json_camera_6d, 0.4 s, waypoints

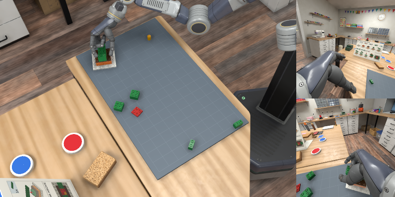R -173 -175 1308, 9 96 27, -99 10 -1, 26, tips 15 19 124, 16 75 126, 6 43 71, -10 40 61, -22 39 56. L 438 20 952, -74 39 55, 22 -64 74, 96, tips 15 12 123, 21 -106 124, 4 -106 125, -13 -107 122, -28 -104 102. Base. Camera 1125, -4 -52 -85
{"right": {"position": [-0.173, -0.175, 1.308], "rotation": [0.039, 0.270, -0.962, -0.995, 0.099, -0.013], "gripper": 0.026, "thumb": [0.015, 0.019, 0.124], "index": [0.016, 0.075, 0.126], "middle": [0.006, 0.043, 0.071], "ring": [-0.010, 0.040, 0.061], "little": [-0.022, 0.039, 0.056]}, "left": {"position": [0.438, 0.020, 0.952], "rotation": [-0.638, -0.665, -0.388, 0.219, -0.639, 0.737], "gripper": 0.096, "thumb": [0.015, 0.012, 0.123], "index": [0.021, -0.106, 0.124], "middle": [0.004, -0.106, 0.125], "ring": [-0.013, -0.107, 0.122], "little": [-0.028, -0.104, 0.102]}, "base": [0.000, 0.000, 0.000]}

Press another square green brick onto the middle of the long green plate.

{"right": {"position": [-0.100, -0.106, 1.267], "rotation": [-0.122, 0.276, -0.953, -0.991, -0.085, 0.102], "gripper": 0.026, "thumb": [0.016, 0.018, 0.124], "index": [0.015, 0.075, 0.126], "middle": [0.006, 0.044, 0.074], "ring": [-0.010, 0.040, 0.065], "little": [-0.022, 0.039, 0.060]}, "left": {"position": [0.439, 0.020, 0.952], "rotation": [-0.637, -0.665, -0.389, 0.219, -0.640, 0.737], "gripper": 0.096, "thumb": [0.015, 0.012, 0.123], "index": [0.021, -0.106, 0.124], "middle": [0.004, -0.106, 0.125], "ring": [-0.013, -0.107, 0.122], "little": [-0.028, -0.104, 0.102]}, "base": [0.000, 0.000, 0.000]}
